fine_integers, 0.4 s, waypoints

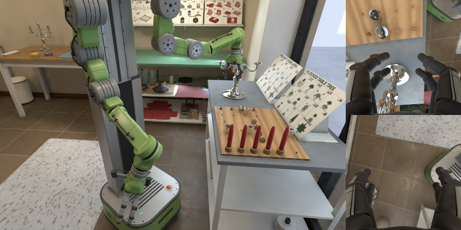R 341 -329 712, -20 -34 -92, -75 66 -8, 126, tips 18 -74 147, 18 74 147, -18 74 147, -18 -74 147. L 263 617 931, 0 0 -100, -90 -45 0, 56, tips 18 36 147, 18 -36 146, -18 -36 146, -18 35 146. Base. Camera 810 -601 1379, -57 66 -49, 76 65 -1
34123,-32850,71163,11336,-25475,3351,12610,1842,-7389,14665,1842,7376,14669,-1842,7375,14669,-1842,-7373,14670,26307,61719,93138,-26680,16522,-29,5562,1847,3595,14658,1842,-3567,14636,-1842,-3563,14625,-1842,3549,14628,0,0,0

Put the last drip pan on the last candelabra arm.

34129,-32845,71161,11333,-25481,3361,12610,1843,-7381,14668,1842,7362,14675,-1842,7362,14674,-1842,-7362,14674,36318,61205,79899,-26675,16495,69,5602,1847,3583,14661,1842,-3516,14641,-1842,-3594,14629,-1842,3578,14632,10,-14,-2
